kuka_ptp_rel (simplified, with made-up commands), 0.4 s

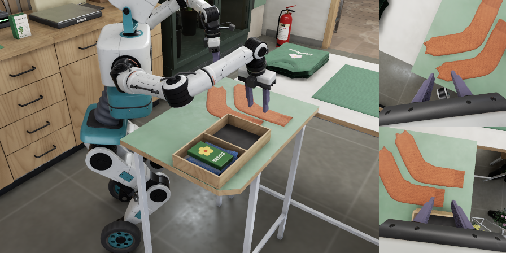R joints 107 55 -89 81 -78 93 -18, 546 -322 96, 18 19 -97, 72 -69 0, 54. L joints 122 15 -100 94 -68 83 -114, 445 10 96, 17 -3 -99, -18 -98 0, 54. Torso joints 215. Base. Camera 190 -1483 777, 7 84 -55, 100 -8 -1

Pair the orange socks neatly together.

R: PTP_REL {A1 0.02, A2 0.14, A3 0.02, A4 0.14, A5 -0.02, A6 0.07, A7 0.00}
L: PTP_REL {A1 -0.05, A2 -0.09, A3 0.02, A4 -0.07, A5 -0.01, A6 -0.03, A7 0.03}
SET_base({forward 0.0, left 0.0, turn_left 0.90})
